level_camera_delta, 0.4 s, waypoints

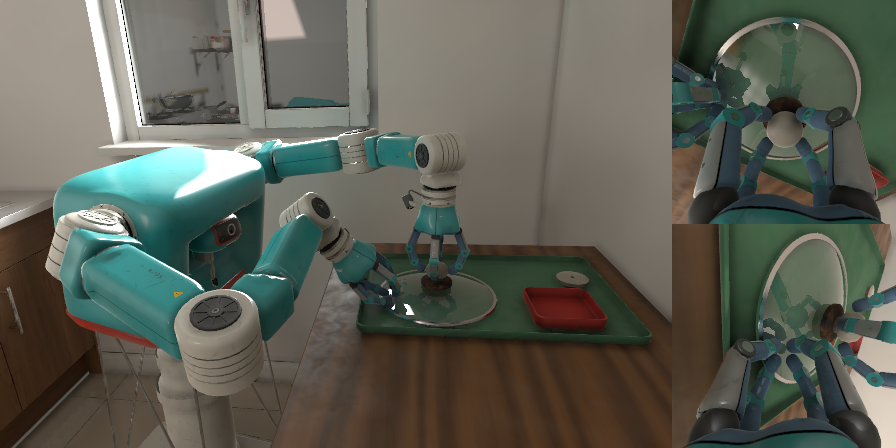R 82 406 767, 66 74 13, 59 -41 -69, 13, tips 0 -13 123, 13 0 123, 0 13 123, -13 0 123. L 172 371 789, 0 100 1, 29 -1 96, 41, tips 0 27 123, 26 0 122, 0 -28 123, -28 0 123. Base. Camera 433, -1 33 94, 100 4 0

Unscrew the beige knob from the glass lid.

R500505500500500501503t500498501i500500500m500500500r490500504 L500501500500610501506t500503500i504500500m500498500r498500500 B500500500
